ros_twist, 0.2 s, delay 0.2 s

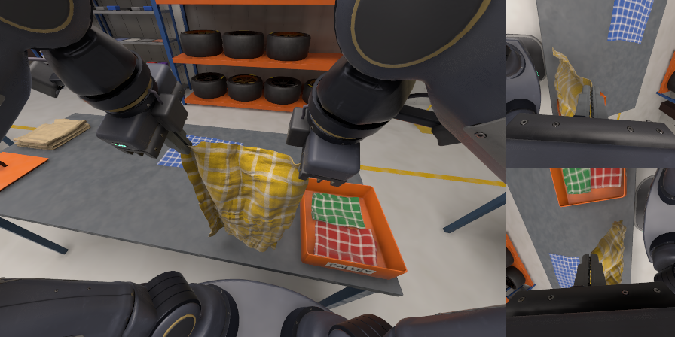R 268 -38 1273, 39 4 -92, -92 6 -39, 2. L 271 182 1282, 43 -3 -90, 90 -4 43, 3. Base. Head 10 45. Camera 51 15 1469, 70 12 -71, 17 -98 0

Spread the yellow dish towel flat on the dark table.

right_twist: {linear: {x: 0.000, y: 0.000, z: 0.000}, angular: {x: 0.00, y: 0.00, z: 0.00}}
right_gripper: {position: 0.000}
left_twist: {linear: {x: 0.000, y: 0.000, z: 0.000}, angular: {x: 0.00, y: 0.00, z: 0.00}}
left_gripper: {position: 0.000}
cmd_vel: {linear: {x: 0.000, y: 0.000}, angular: {z: 0.00}}
head: {pan: 0.00, tilt: 0.00}
